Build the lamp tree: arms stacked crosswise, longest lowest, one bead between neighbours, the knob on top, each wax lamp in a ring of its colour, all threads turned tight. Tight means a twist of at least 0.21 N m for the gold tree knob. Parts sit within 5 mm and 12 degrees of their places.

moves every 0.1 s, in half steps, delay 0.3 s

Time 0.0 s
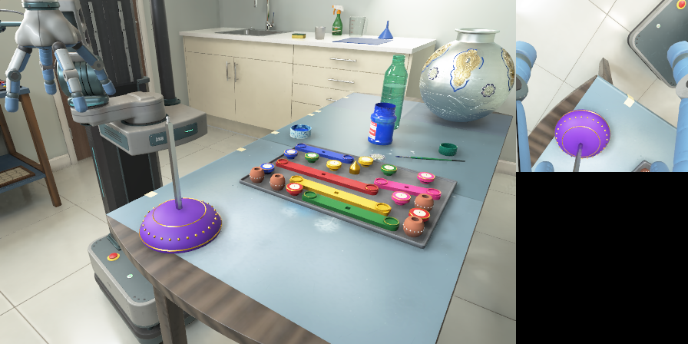C527 R402548431500600500573500568160t500407658i593500658m500593658r407500658e378491496

hold
R500494500
R500482500e500482500
R502468501e496466499
R500452500e502454501
R500444500e513448506
R503446499e509450505
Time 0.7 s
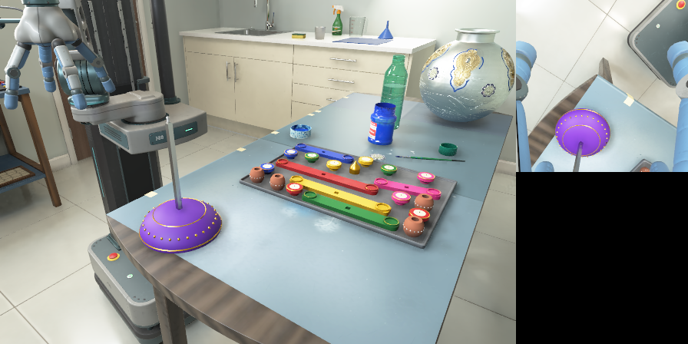C527 R402546431500600500573500568160t500407658i593500658m500593658r407500658e378490496

R500450500e502454501
R497450501e500456500
R500454500e498456499
R503464499e490462492
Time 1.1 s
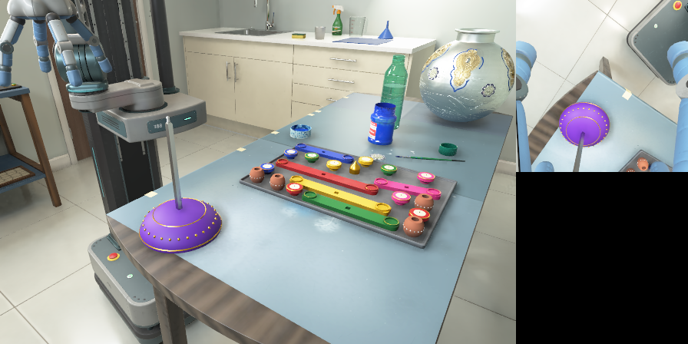C527 R402534431500600500573500568160t500407658i593500658m500593658r407500658e379479497

R500478500e488476492
hold
hold
hold
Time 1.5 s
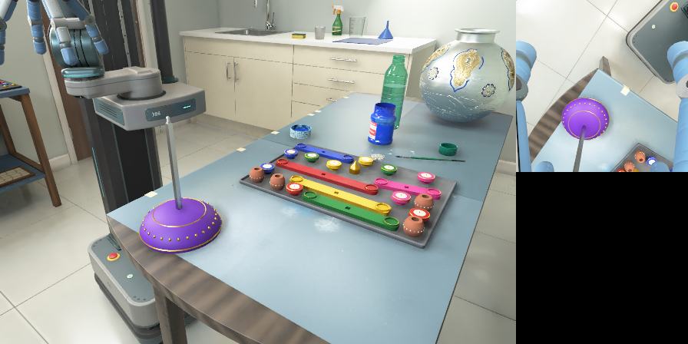C527 R402525431500600500573500568160t500407658i593500658m500593658r407500658e379470496

hold
hold
hold
B500500506
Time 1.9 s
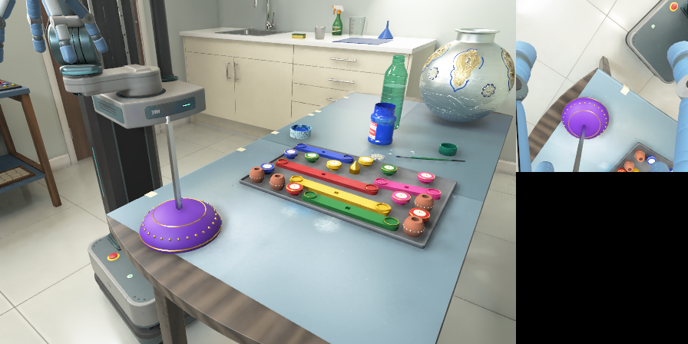C527 R402525431500600500573500568160t500407658i593500658m500593658r407500658e378469496

B500500518
B500500532
B500500543
B500500552
R502498501 B500500561
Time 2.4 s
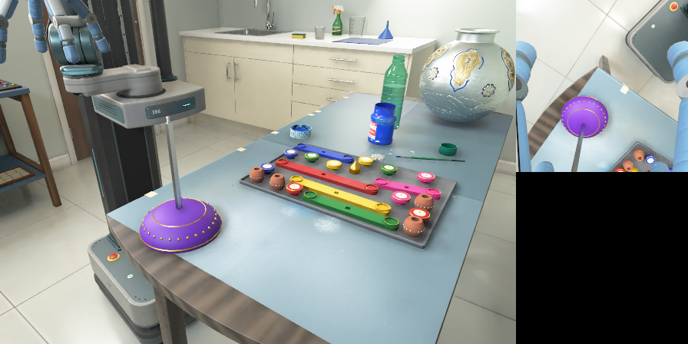C527 R404525431500600500572500569160t500407658i593500658m500593658r407500658e379469496

B500500568
B500500572
R500500500 B500500575
B500500576
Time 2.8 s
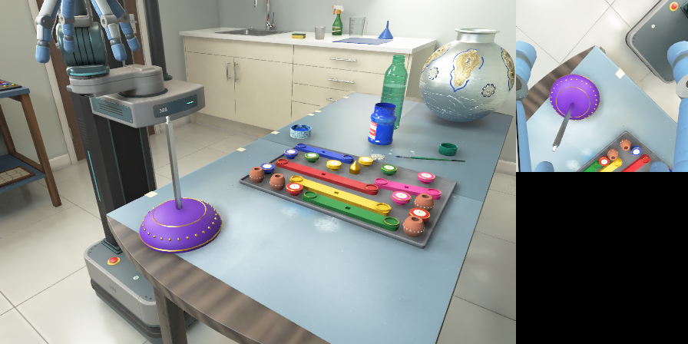C527 R423525434500600500560500580160t500407658i593500658m500593658r407500658e388469494

B500500575
B500500571
B500500565
B500500557
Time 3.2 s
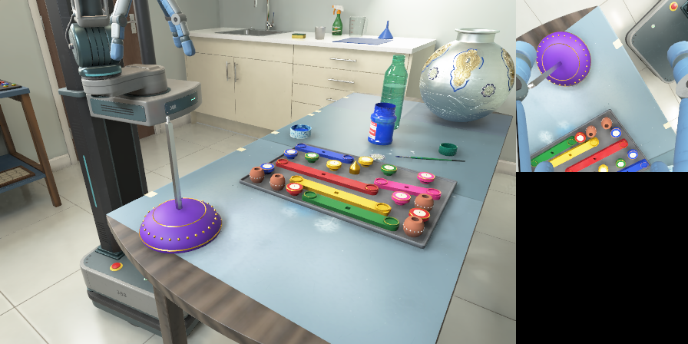C527 R450525443500600500541500591160t500407658i593500658m500593658r407500658e402469494

B500500548
B500500537
B500500526
R499500498 B500500513
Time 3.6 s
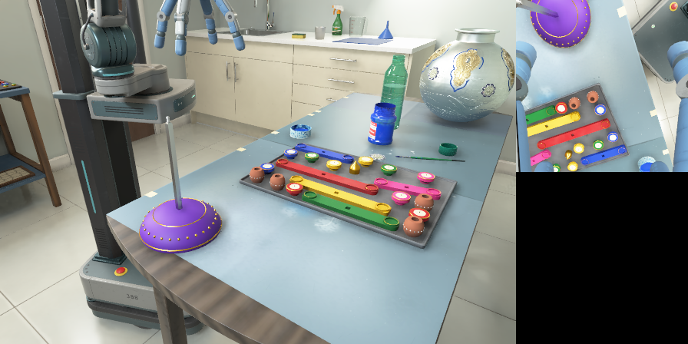C527 R469525455500600500523500597160t500407658i593500658m500593658r407500658e413469496

B503500504
B512500499
B524500499
R504502500 B536500499
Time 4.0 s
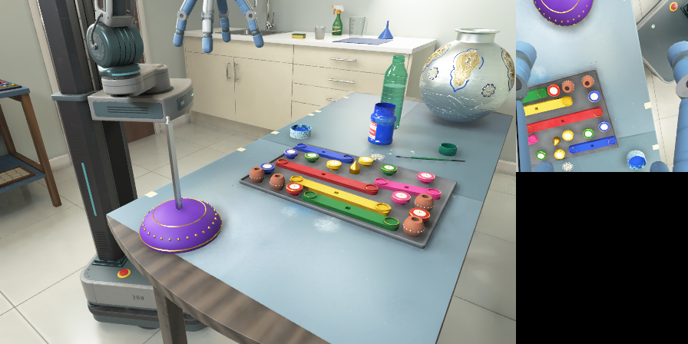C527 R478525464500600500513500599160t500407658i593500658m500593658r407500658e418469498

B546500500
B554500500
B559500501
B562500501
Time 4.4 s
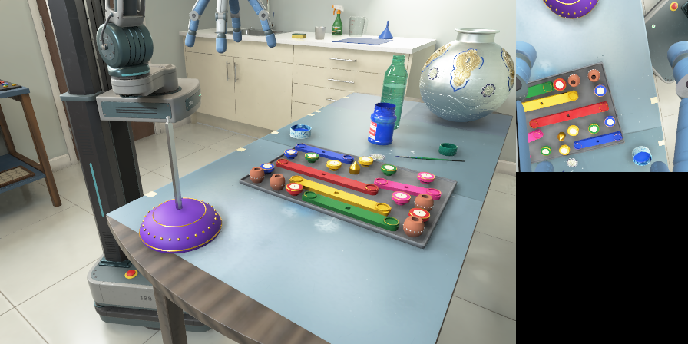C527 R485525462500600500513500599160t500407658i593500658m500593658r407500658e427469497

B563500501
B560500501
B554500500
B546500500
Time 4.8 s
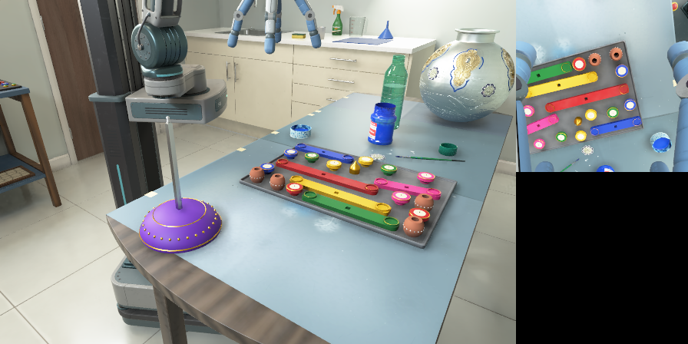C527 R513525459500600500513500599160t500407658i593500658m500593658r407500658e453469493

B537500500
B526500500
B513500500
B503500496
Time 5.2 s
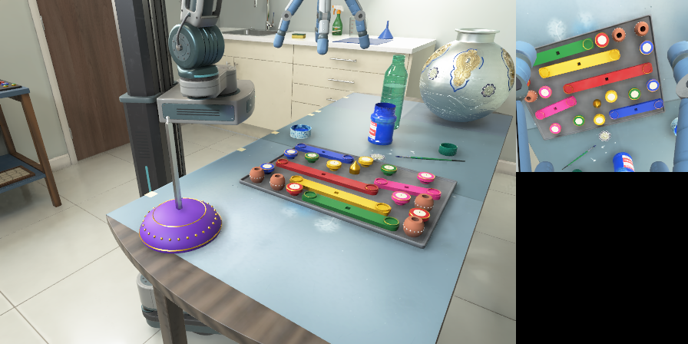C527 R537525456500600500513500599160t500407658i593500658m500593658r407500658e477469490

B499500487
B499500473
B500500460
R499500498 B500500448
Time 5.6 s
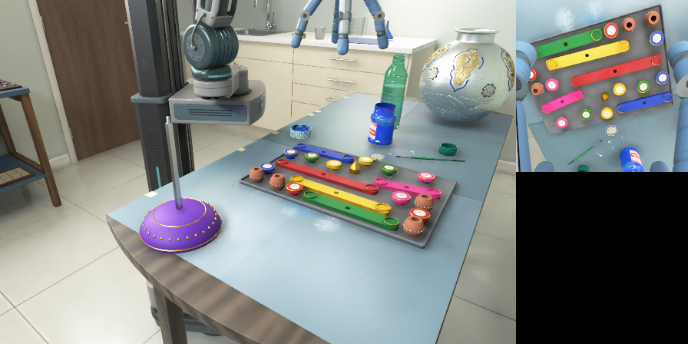C527 R544525455500600500513500599160t500407658i593500658m500593658r407500658e484469489

B500500440
R497500500 B500500433
B500500429
B500500426
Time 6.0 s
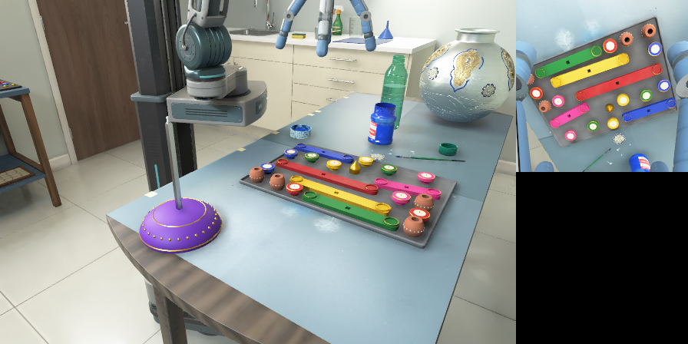C527 R533525446500600500524500597160t500407658i593500658m500593658r407500658e478469487

B500500426
B500500428
R500500500 B500500433
B500500441
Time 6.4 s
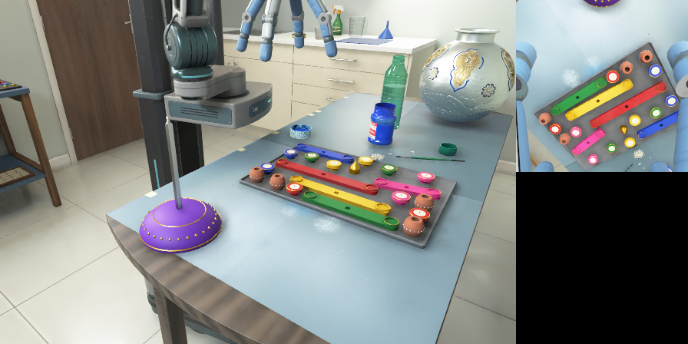C527 R510525432500600500544500590160t500407658i593500658m500593658r407500658e465469485

B500500451
B500500462
B500500474
R503500499 B500500487
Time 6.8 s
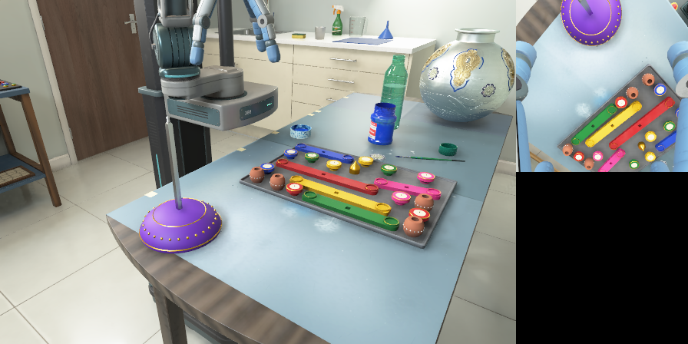C527 R489525425500600500560500580160t500407658i593500658m500593658r407500658e453469485

R504500500
hold
hold
hold
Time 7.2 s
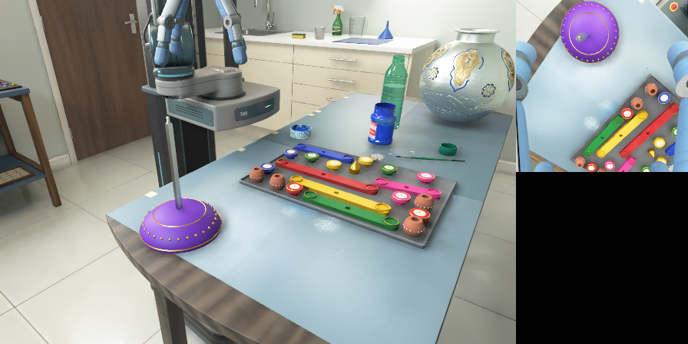C527 R476525423500600500568500573160t500407658i593500658m500593658r407500658e448469486

hold
hold
Re499500508
hold
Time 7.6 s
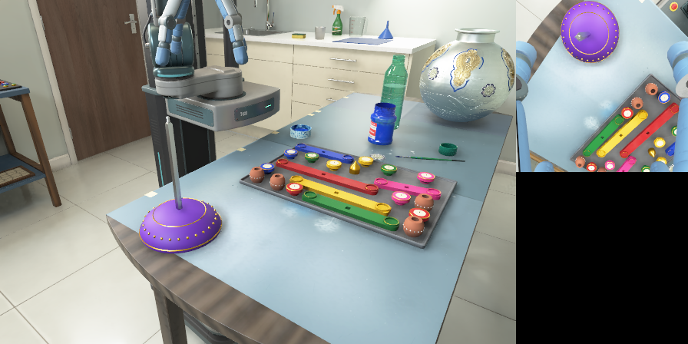C527 R476525423500600500568500573160t500407658i593500658m500593658r407500658e448469486

hold
R484516517498518499500t500506500i494500500m500494500r506500500e490494535
R467536534496540500500t500512500i488500500m500488500r512500500e478492560
R458538545493566501500t500511500
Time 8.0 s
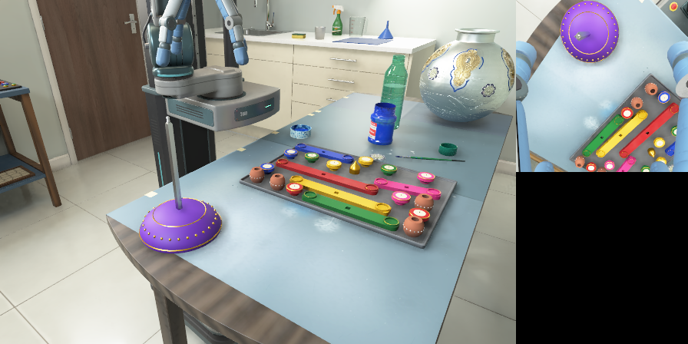C527 R477525423500600500568500573160t500407658i593500658m500593658r407500658e448469487

R462534545492584499500t500510499i490500499m500490499r510500499
R471532538491592496500t500504501i493500502m500493502r507500502
R475526540491594496500t500502500i498500500m500498500r502500500
R475522535492594494500t500506501i492500501m500492501r508500501
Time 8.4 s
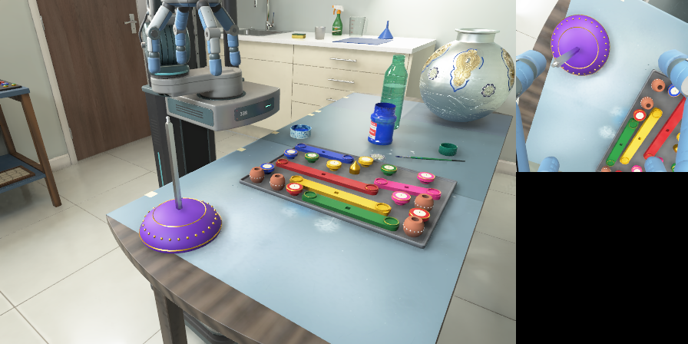C527 R470532430500600497589502545145t500418658i582500658m500582658r418500658e444468496

R477524529492594492500t500514501i480500501m500480501r520500501
R479528524491594490500t500501500i500500499m500500499r500500499
R479530519492590488500t500495499
R480534501493574491500
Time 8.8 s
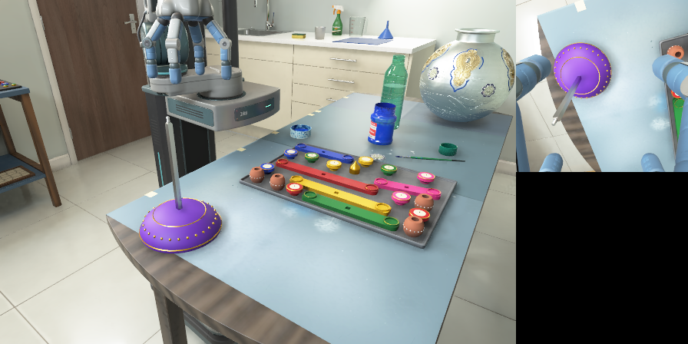C527 R465538437499600490597499477131t500425658i575500659m500575659r425500659e438466508

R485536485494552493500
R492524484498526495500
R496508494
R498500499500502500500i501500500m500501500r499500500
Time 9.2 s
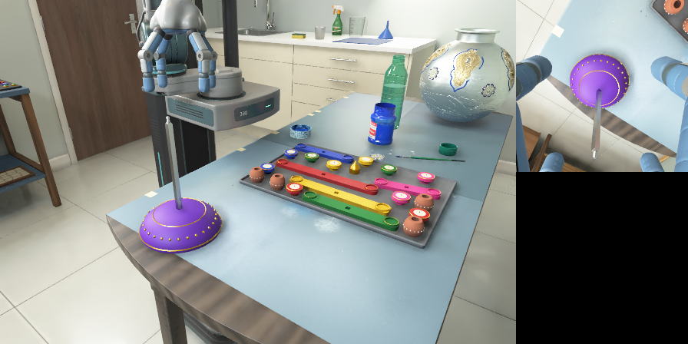C527 R460544439498599485568490427133t500423658i576500658m500576658r424500658e435466514

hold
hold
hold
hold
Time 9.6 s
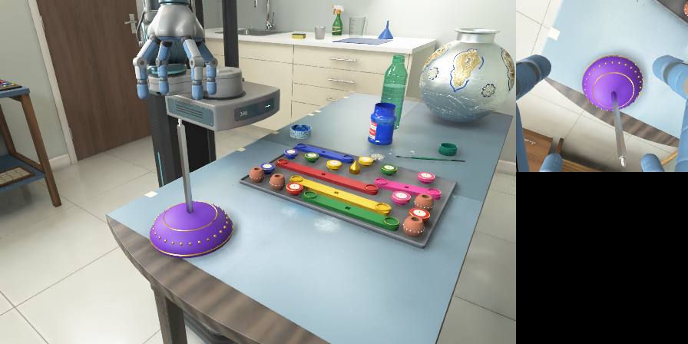C527 R459547437499599484561489422135t500423658i577500658m500577658r423500658e435466513

R526494489509494499500
R546492478518488499500
R545500469522486500500
R529506471520488499500
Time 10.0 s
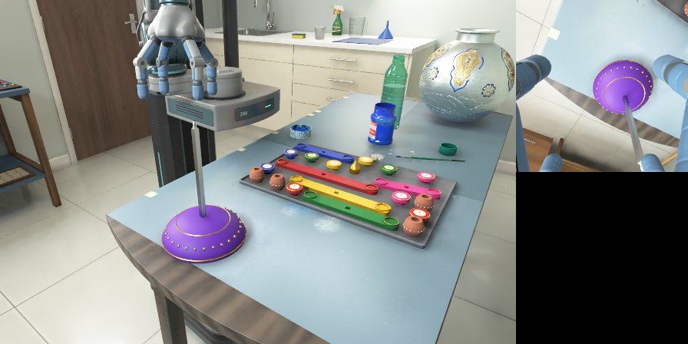C527 R460546437499599485562489422135t500423658i577500658m500577658r423500658e436466513

R514504482
R505502493504498500500
hold
hold
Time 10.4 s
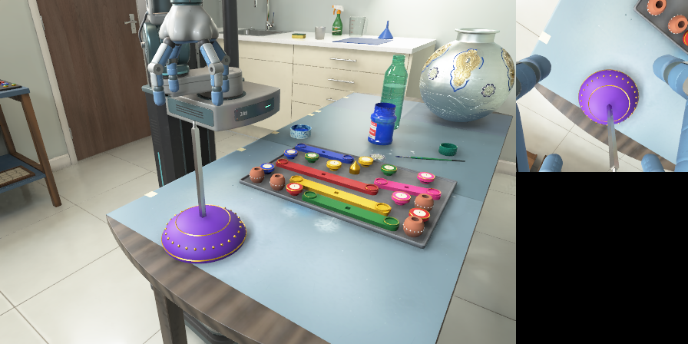C527 R468546432500600499569500427135t500423658i577500658m500577658r423500658e442467500

hold
R522490515498490499500t500505500i495500500m500495500r505500500
R545486533498480499500t500510500i489500500m500489500r511500500
R571508553500470500500t500512500i488500500m500488500r512500500
R588538564502462501500t500511500i489500500m500489500r511500500
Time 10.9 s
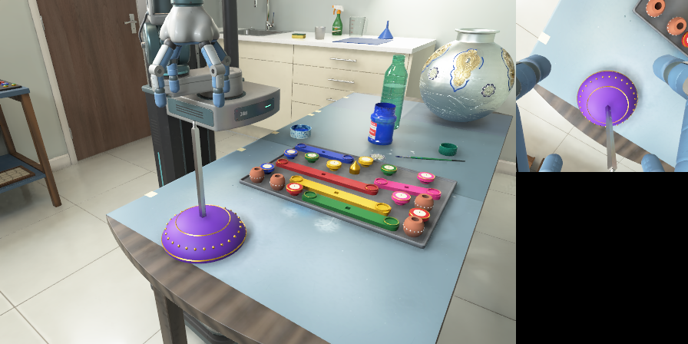C527 R468547432500600500569500427135t500423658i577500658m500577658r423500658e443467497

R593558568502458501500t500512500i488500500m500488500r512500500
R593564568500460500500t500512500i488500500m500488500r512500500
R589568567501460498500t500512500i488500500m500488500r512500500
R587570566501460498500t500512500i488500500m500488500r512500500e540508482
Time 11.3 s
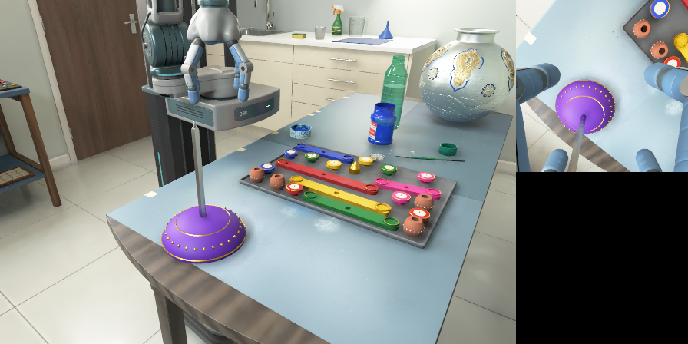C527 R482549442500600500582500443112t500435658i566500658m500566658r434500658e444467501

R586574565501462498500t500512500i488500500m500488500r512500500e551512480
R586574565501462498500t500512500i488500500m500488500r512500500
R587578562501462498500t500506500i489500500m500489500r511500500
R585582561501464498500t500505500i494500500m500494500r506500500
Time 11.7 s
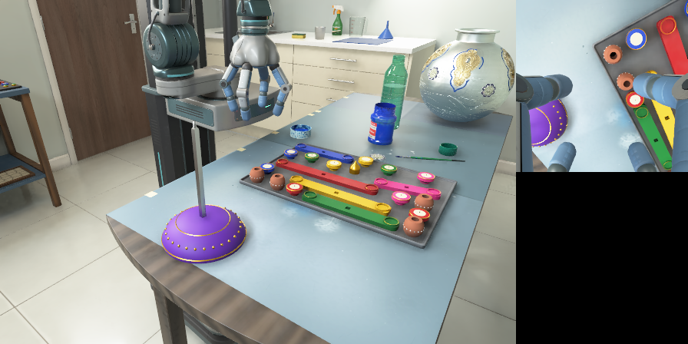C527 R501563456499600500595501470083t500450658i552500658m500552658r448500658e451467497

R577586560501466498500t500503499i497500499m500497499r503500499
R569588552501468498500t500506498i493500498m500493498r507500498
R550580536501478498500t500501500i499500500m500499500r501500500
R531564519501488498500t500499501
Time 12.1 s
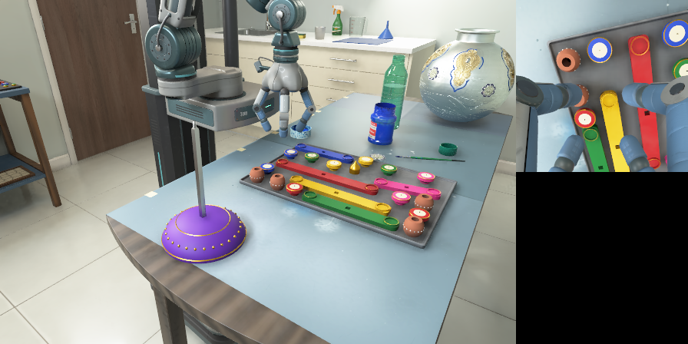C527 R517577468499600500600501493061t500460658i540500658m500540658r460500658e467470492

R512536507e524522499
Re504512502
hold
hold
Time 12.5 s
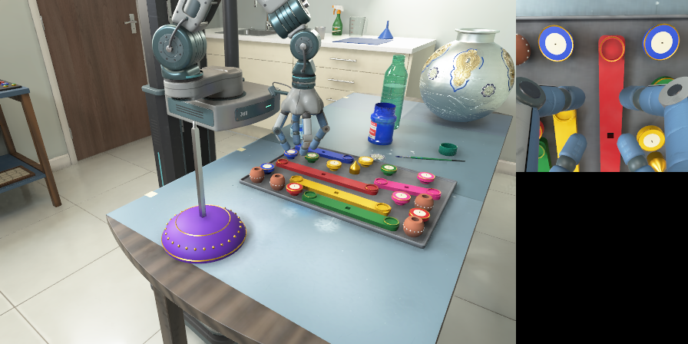C527 R529595477499600500599501513053t500464657i536500657m500536657r464500657e484477489

hold
hold
hold
hold
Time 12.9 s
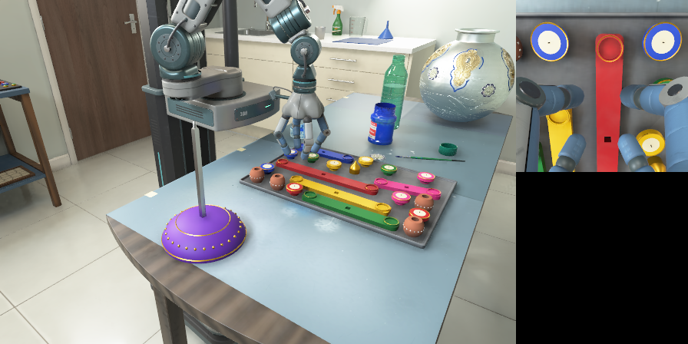C527 R530598478500600500599500514056t500462658i538500658m500538658r462500658e485478490

hold
R497524507
R497544514
R497536512500498500500
hold
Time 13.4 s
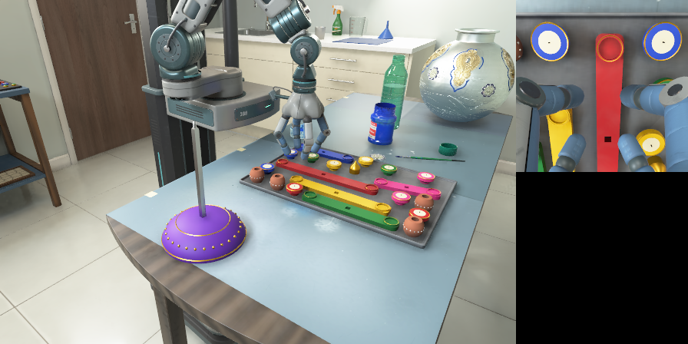C527 R530598478500600500599500514056t500462658i538500658m500538658r462500658e485478490

hold
hold
hold
R504516502500502500500
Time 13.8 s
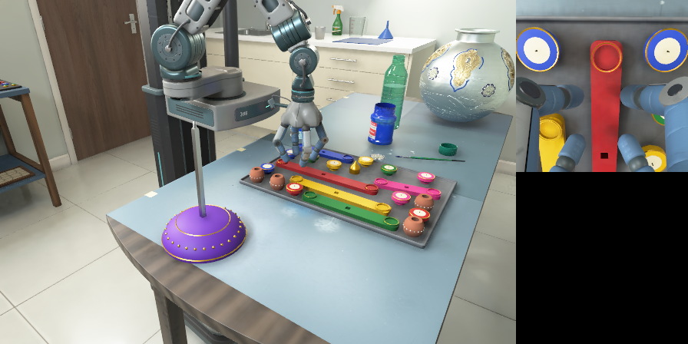C527 R530604480500600500599500515056t500462658i538500658m500538658r462500658e488480490

R510530502
R508534501
R504526502
R499514502
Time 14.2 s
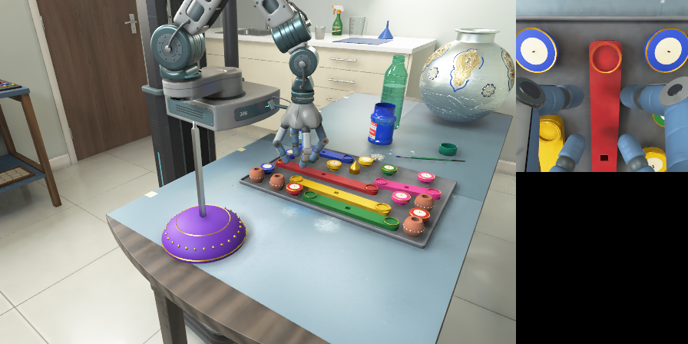C527 R530605480500600500599500514056t500462658i538500658m500538658r462500658e489481489

R500506500
hold
Rt500506500i495500500m500495500r505500500
hold
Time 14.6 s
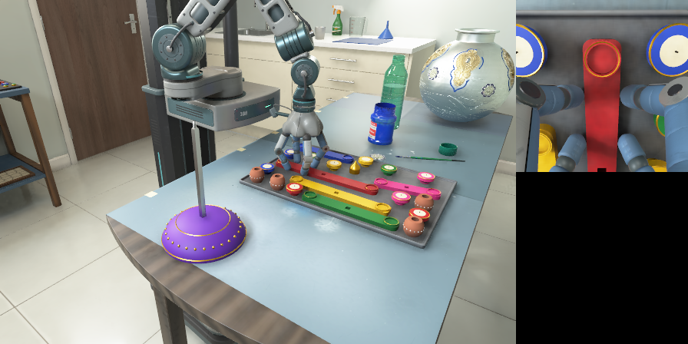C527 R531611480500600500599500514056t500462658i538500658m500538658r462500658e494484488

Rt500506500i495500500m500495500r505500500
Rt500500499i499500500m500499500r505500500
Rt500505498i493500498m500493498r506500498
Rt500507498i491500497m500491497r508500497
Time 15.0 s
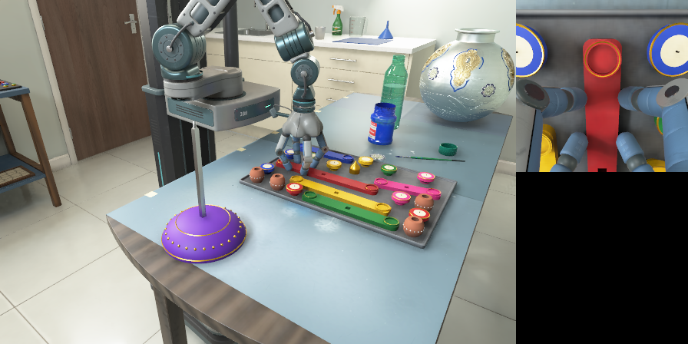C527 R531611480500600500599500514049t500467658i535500658m500534658r466500658e494484488

Rr507500497
Rt500505499i493500498m500493498r506500498
Rt500504499i493500498m500493498r506500498
Rt500505498i492500497m500492497r507500497
Rt500506498i491500497m500491497r509500497
Rt500507497i490500496m500490496r510500496
R500486500t500508497i488500496m500489496r511500496
R498454499500502500500i487500495m500487495r512500496
R492422488500510500500t500509497i486500495m500486495r513500495
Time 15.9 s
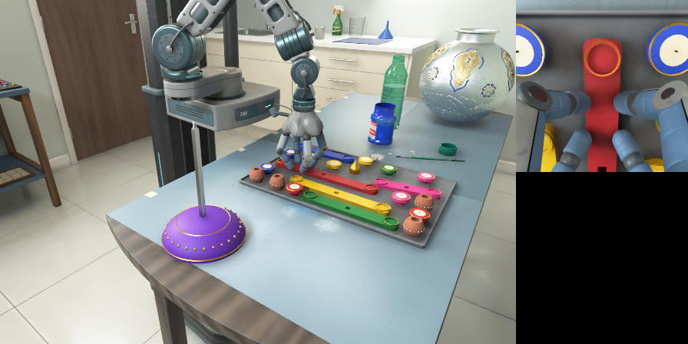C527 R531610480500600500599500514039t500471657i529500656m500529656r471500656e494484488

R479400467500522500500t500510496i485500494m500485494r515500494
R467394450500534500500t500511495i484500493m500484493r516500493
R457398437500544500500t500512495i482500492m500482492r517500492
R452406428500550500500
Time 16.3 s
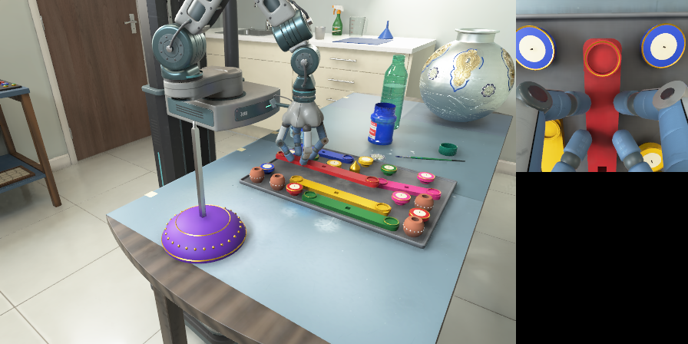C527 R531604480500600500599500513038t500472657i529500656m500529656r471500656e487479489

R448412422499556502500t500513494i480500491m500480491r519500491
R442416420499558502500t500514494i479500490m500479490r521500491
R440420419500560500500t500515494i478500490m500478490r522500490
R439424417500562500500t500516493i477500489m500477489r523500489
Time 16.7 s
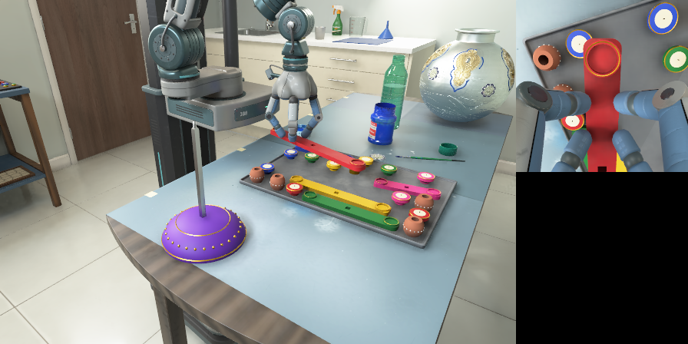C527 R523582469501600500599499486038t500472656i529500656m500529656r471500656e469471490

R437428416499564502500i475500488m500476488r524500488
R435430415499566502500t500517492i474500487m500475487r525500487
R433432416499568502500t500518492i473500487m500473487r526500487e481508488
R429438415499570502500i472500486m500472486r527500486
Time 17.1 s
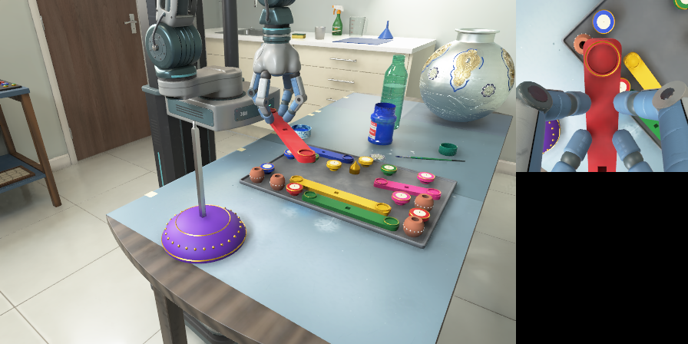C527 R510563450501600500581499441038t500472656i529500656m500529656r472500656e458468491

R427442416499572502500t500519491i471500485m500471485r528500485
R434456423500566500500
R448478437499552502500
R465492460497534501500
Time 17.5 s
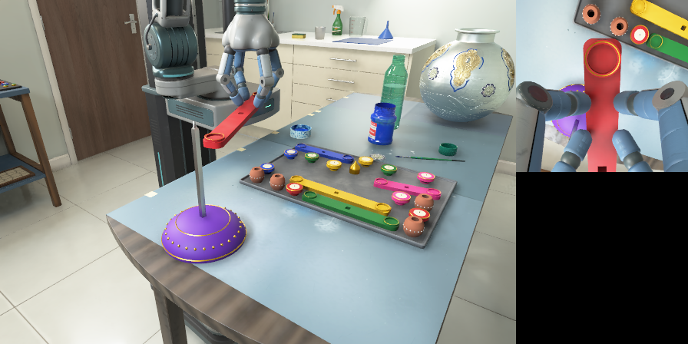C527 R495548432500600500543500410038t500472656i529500656m500529657r472500656e453469489

hold
R497500497
hold
hold
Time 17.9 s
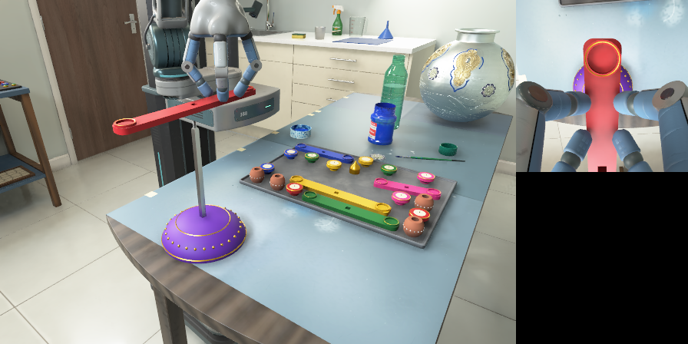C527 R484542420500600501507501400038t500472656i529500656m500529657r472500656e453470483

hold
hold
R501500503
R503500503
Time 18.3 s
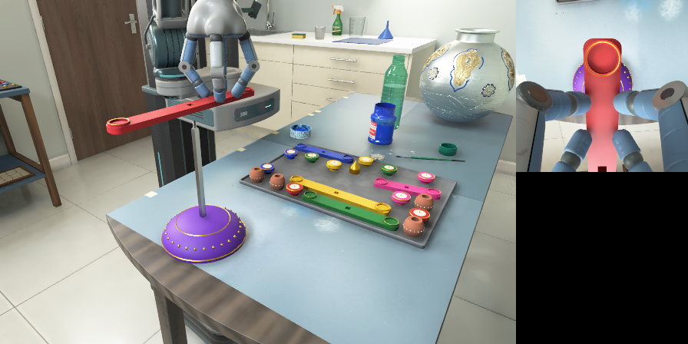C527 R483542418500600500504500400038t500472656i529500656m500529657r472500656e452470483

hold
hold
R500500500
hold
R500502500
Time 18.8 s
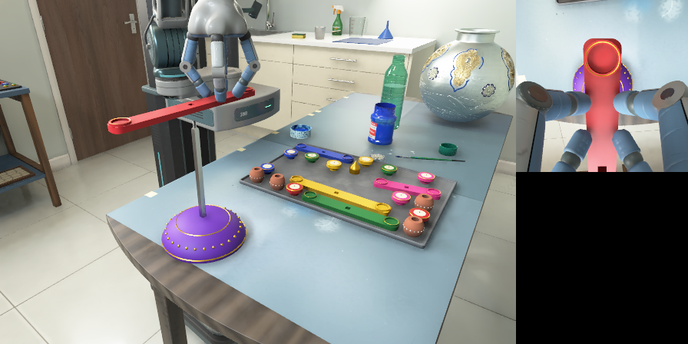C527 R483542419500600500504500400038t500472656i529500656m500529657r472500656e452470484

R502520501
R502536501
R503540499
R500536500
R500538500
R500548500
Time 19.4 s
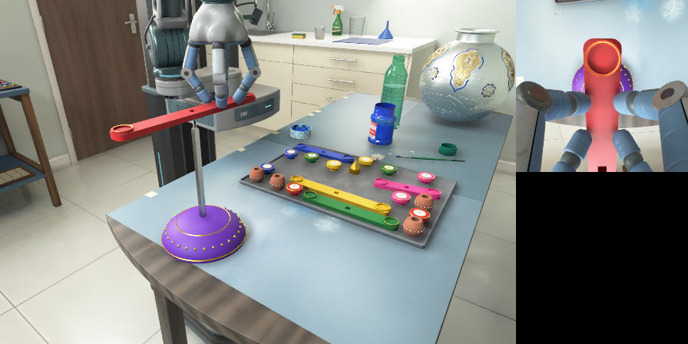C527 R484546419500600500504500400038t500472656i529500656m500529657r472500656e453471483

R500570500500502500500
R498588499
R498596499e506526474
R498598499e510528470
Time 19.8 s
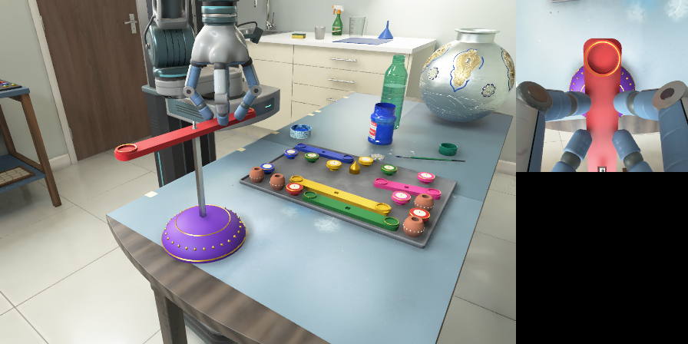C527 R484555419500600500504500400038t500472656i529500656m500529657r472500656e453472481

R497598501e514530467
R498598499
R498588499
R498576499
